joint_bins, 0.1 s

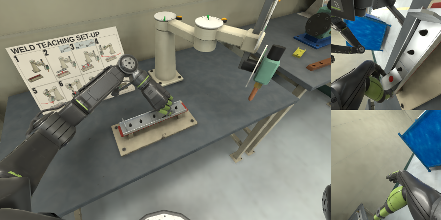R joints 38 30 -3 140 127 111 -84, 379 -461 448, 81 -58 -8, -57 -81 11, 96, tips 15 -12 123, 21 106 124, 4 106 125, -13 107 122, -28 104 102. L joints 52 27 -45 75 98 -86 -124, 518 78 90, 37 -47 -80, 81 59 3, 23, tips 15 -21 124, 14 -71 125, 6 -46 62, -10 -43 56, -22 -42 51. Torso joints 359. Base. Head 10 50. Camera 99 13 584, 63 11 -77, 17 -98 0

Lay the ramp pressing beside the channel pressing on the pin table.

128 128 128 128 128 128 128 255 128 128 128 128 128 128 128 128 128 128 128 128 128 128 128 128 128 128 128 128 128 128 19 128 128 128 128 128 128 128 128 128 128 128 128 128 128 128 128 128 128 128 128 128
